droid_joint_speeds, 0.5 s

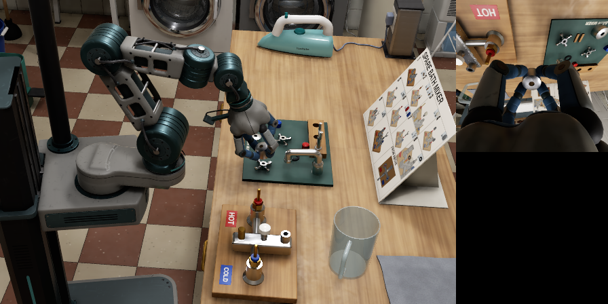R joints 13 5 -37 141 -15 55 -38, 472 -59 187, 37 3 -93, 77 55 33, 31, tips 0 -25 157, 24 0 157, 0 25 157, -26 0 157. Torso joints 578. Base. Camera 187 -1316 1221, 12 77 -63, 99 -13 3

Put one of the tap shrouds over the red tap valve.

[0.19, -0.03, 0.72, -0.55, 0.45, 0.49, -0.57, 0.90, 0.000, 0.000, 0.000, 0.000, 0.000, 0.000, 0.000, 0.000, 0.000, 0.000, 0.000, 0.000, 0.000, 0.000, 0.000, 0.000]
